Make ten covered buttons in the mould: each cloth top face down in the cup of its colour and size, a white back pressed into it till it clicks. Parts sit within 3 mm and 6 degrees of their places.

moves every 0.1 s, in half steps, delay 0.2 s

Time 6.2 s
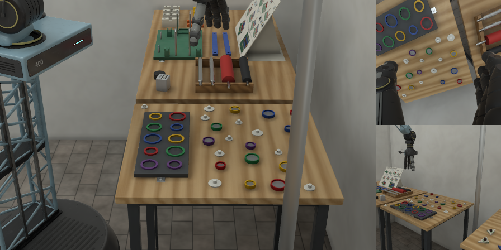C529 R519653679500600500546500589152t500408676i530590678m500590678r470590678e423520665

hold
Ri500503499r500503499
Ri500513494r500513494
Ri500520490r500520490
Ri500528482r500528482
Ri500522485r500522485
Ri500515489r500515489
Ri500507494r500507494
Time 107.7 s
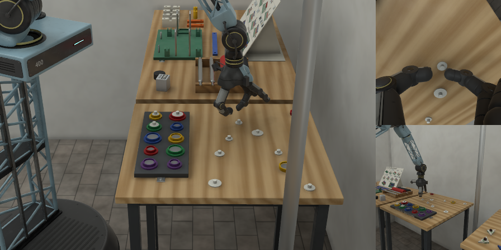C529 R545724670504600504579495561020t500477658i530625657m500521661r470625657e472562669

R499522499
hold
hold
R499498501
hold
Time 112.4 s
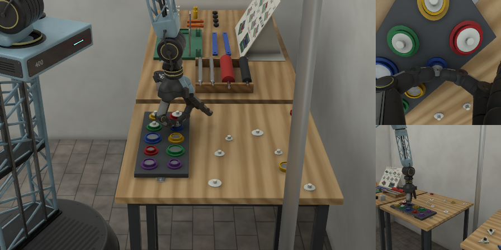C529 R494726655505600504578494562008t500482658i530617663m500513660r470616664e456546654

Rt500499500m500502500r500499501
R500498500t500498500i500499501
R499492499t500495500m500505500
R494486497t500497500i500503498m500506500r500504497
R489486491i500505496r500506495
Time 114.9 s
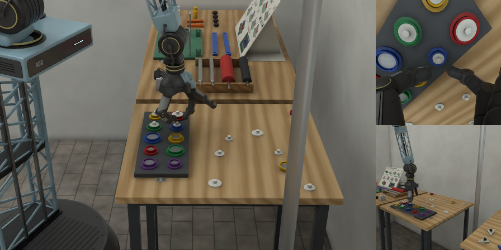C529 R501719652505600504578494562027t500477658i530622660m500528669r470625657e454544654

R633500498m500497496
R633500498
R633500498
R630502498
R619514498
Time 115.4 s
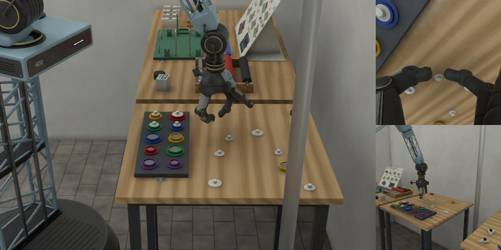C529 R530719652504600504578494562020t500477658i530622660m500520660r470625657e463554656

R602528497
R575540498
R551544499
R524540499
R508534500
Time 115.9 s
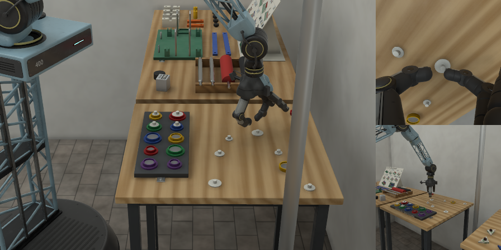C529 R558724651504600504578495562019t500477658i530622660m500520660r470625657e476571656

R500520500
hold
hold
hold
hold
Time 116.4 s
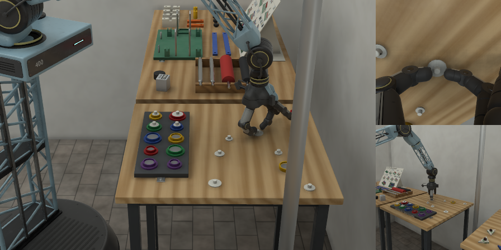C529 R562731651505600504578494562019t500477658i530622660m500520660r470625657e479578656

R499506501t500501500i500503497m500498500
R499510501500502500500t500504500m500495500
Rm500495500
R500502500t500505500m500495500
Rt500504500m500495500
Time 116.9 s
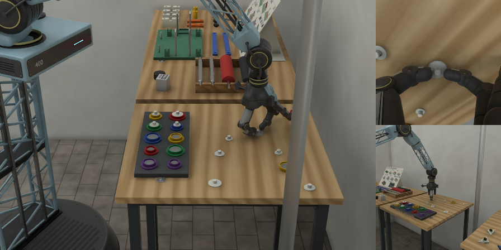C529 R562732651505600504579494561015t500479658i530621660m500517660r470625657e480578656

Rt500504500m500495500
Rt500501500m500499500
Rt500500499i500502498m500498498r500497502
Ri500501499r500496504
R500498500t500501499i500500499m500496498r500494505
R500484500i500500499m500497499r500494505
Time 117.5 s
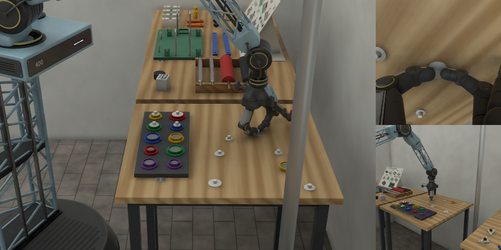C529 R561732651505600504579494561008t500482658i530620661m500513660r470623659e480578656

R497466497
R483452491e479458501
R462448480e469446496
R434454468i500505496r500498501
R411466455
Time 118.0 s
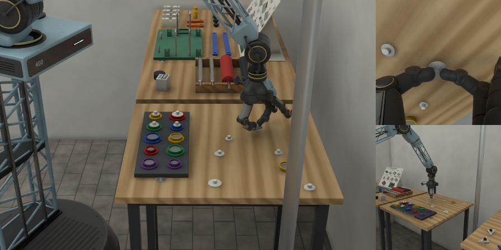C529 R558724650505600504579494561007t500482658i530615665m500513660r470617663e475570656

R390482444
R376492438
R370498435
R370500435
R372500437
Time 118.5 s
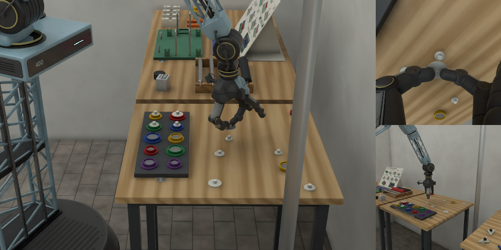C529 R533719637506600504579493561007t500482658i530617663m500513660r470615664e465557649

R373500438
R383500443
R400502452
R427504464
R453508476
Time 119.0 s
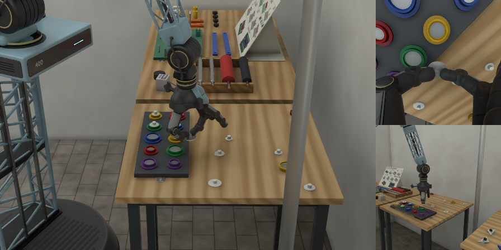C529 R499719621506600504579493561007t500482658i530617663m500513660r470615664e447546633

R476520487
R490528495
R500520500
hold
hold
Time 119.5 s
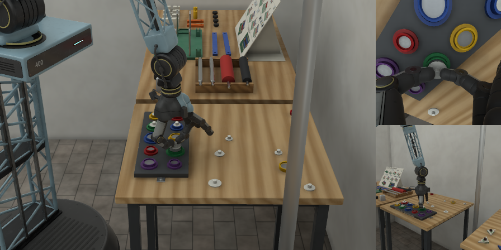C529 R493724617505600504579494561007t500482658i530617663m500513660r470615664e447548628

hold
R500504500
R499506499500498500500
R499510499
R500510500
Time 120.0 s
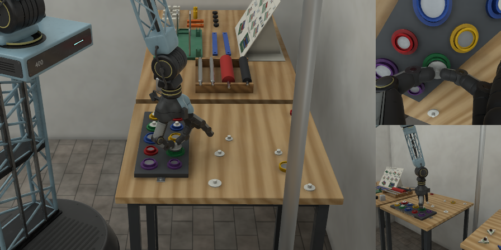C529 R493724617505600504579494561007t500482658i530617663m500513660r470615664e447548628

hold
hold
hold
hold
Rt500501500i500501499m500499500
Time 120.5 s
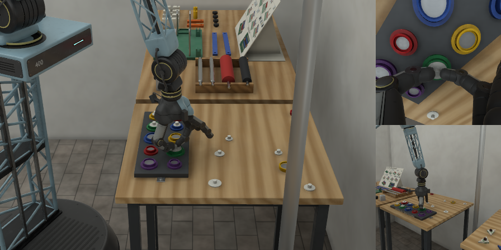C529 R493726617505600504578494562007t500482658i530617663m500513660r470615664e448549628

R500498500t500500501i500501500m500499500
Rt500499500m500501500
Ri500501499
Rt500498499m500502499
R499498499i500498502
R497492497t500495500i500499501m500505500
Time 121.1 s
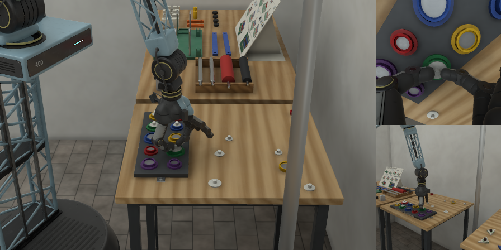C529 R493725617505600504578494562009t500481658i530617663m500514661r470615664e448549628

R496486496t500497500i500504497m500506500r500505497
R490486493i500506495r500507495
R486490488r500507495
R485496487i500505495m500501500r500504496
R486502488
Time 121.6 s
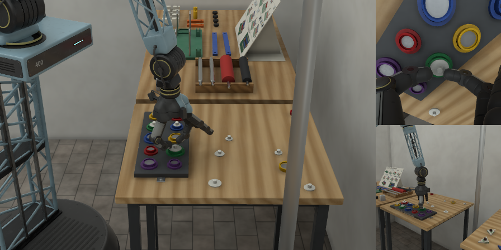C529 R491723616505600504578494562019t500478658i530621660m500520660r470621660e445547627

R490510493i500503497
R497518497i500503497
R501528501i500503497
R501534501i500503497
R499530501i500503497m500503505
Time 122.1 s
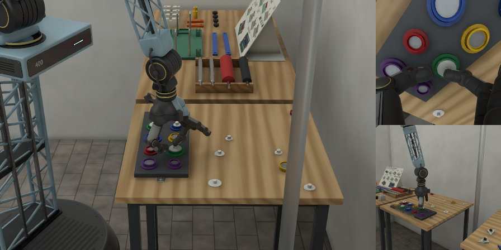C529 R489725614505600504578494562018t500477658i530620661m500518657r470624657e445548625

Ri500503497m500505508
Rm500506511
Ri500503497m500508513
R496518498i500503497m500509514
R496504498m500510515
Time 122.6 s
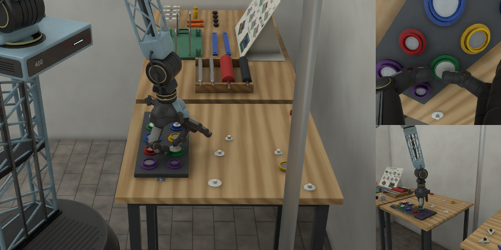C529 R490726615506600504578493562016t500477658i530617663m500516652r470624657e446549624

R499488499i500505496m500511515
R513474502i500506495m500512513e499484525
R534466507m500512509e503482533
R562474510i500505496m500506503e519496532
R582488511i500505496m500495494e533514526
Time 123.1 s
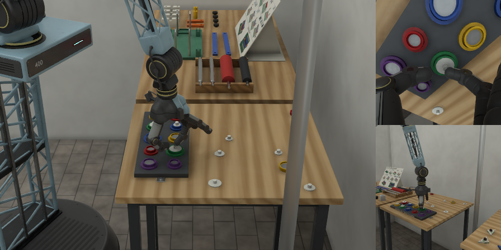C529 R491722614505600504578493562024t500477658i530619662m500525667r470624657e444547626

R602500511i500505496m500493492e546528525
R611504513i500503497m500494493
R606514516
R592526513
R566538509
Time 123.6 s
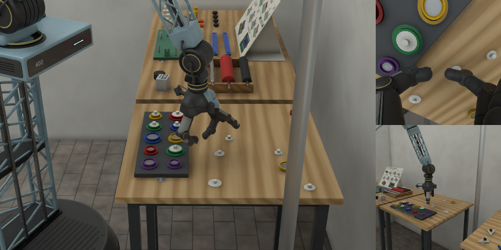C529 R515720618504600504578494562020t500477658i530623658m500521661r470624657e452551633

R544542506
R520542503
R506534500
R500520500
hold
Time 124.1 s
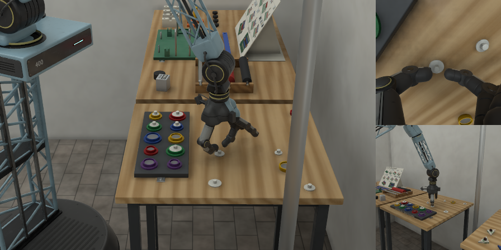C529 R528730619504600504578494562020t500477658i530624657m500520661r470624657e464564634

R500500500
hold
R499500499m500498499
R499506499t500503500m500494499
R499510499
R499508499t500504500m500495500
Rt500504500m500495500
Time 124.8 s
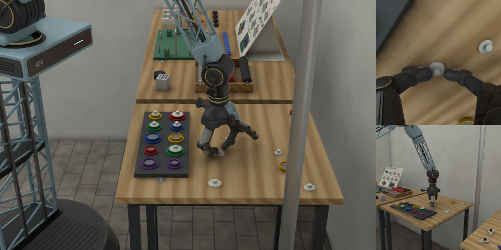C529 R528732619505600504578494562016t500478658i530624657m500517660r470624657e465565633

Rt500504500m500496500
Rt500504500m500495500
Rt500500499m500499499
Ri500496503m500498499r500497503
Ri500494505r500495504
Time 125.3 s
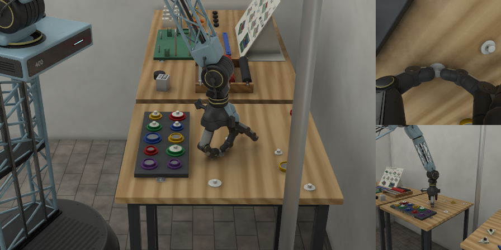C529 R527732619505600504578494562007t500482658i530624657m500513661r470624657e465565633

R500498500t500501499i500494505m500497499r500494505
R500482500i500495504r500494505
R497466500
R486452505
R470450515
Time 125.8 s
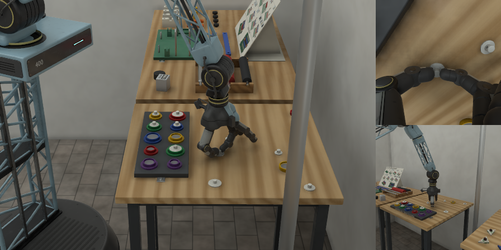C529 R527731619505600504578494562008t500481658i530618662m500512660r470619662e464564633

R448454527
R428464537
R411480545
R402494551
R405500548
